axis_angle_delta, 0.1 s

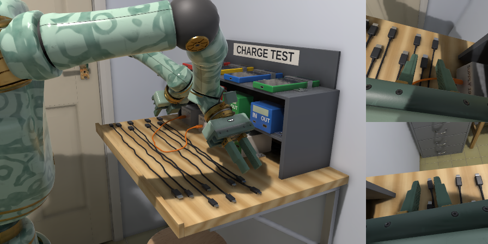R 535 -322 56, 10 -77 -64, -99 -12 -1, 27. L 540 172 54, 1 76 -65, 100 0 1, 36. Base. Camera 101 -854 372, 43 85 -30, 89 -45 -1

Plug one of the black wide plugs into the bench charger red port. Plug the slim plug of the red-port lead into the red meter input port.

right position: -0.1 -0.5 -0.8; rotation: 0.09 -0.11 0.99 0.2; gripper: 1.9
left position: 0.0 0.7 -1.1; gripper: 2.1
base: 0.0 0.0 0.0
